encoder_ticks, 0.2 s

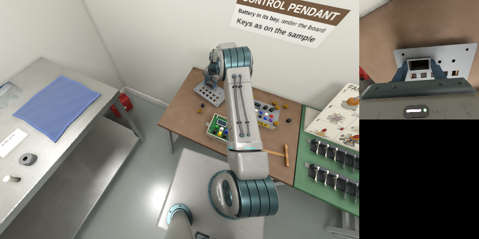R joints -23 67 -8 64 10 50 37, 681 206 36, 0 0 -100, -41 -91 0, 57. Torso joints 572. Base. Camera -16 172 785, 45 16 -88, 33 -94 0
1791,2809,1954,2777,2160,2612,2467,57,572,0,0,2048

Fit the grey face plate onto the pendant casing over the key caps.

1791,2809,1954,2777,2160,2612,2467,47,572,0,0,2048
